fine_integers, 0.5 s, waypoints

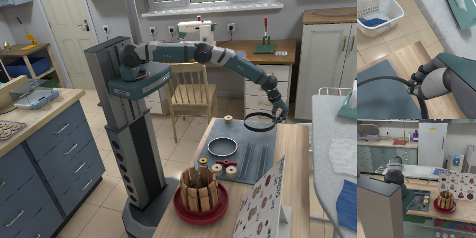R 638 379 869, -26 -18 -95, 79 52 -32, 0, tips 15 42 124, 24 54 125, 6 54 125. Base. Camera 1039 -834 1699, -57 63 -53, 79 59 -14
63756,37893,86864,-14097,-26103,4282,0,1511,4157,12450,2378,5372,12481,585,5367,12512,0,0,0

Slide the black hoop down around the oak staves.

70262,20202,93653,-17133,-23519,4251,0,1713,5876,11777,2217,4680,12209,540,4582,12123,-7,0,-5
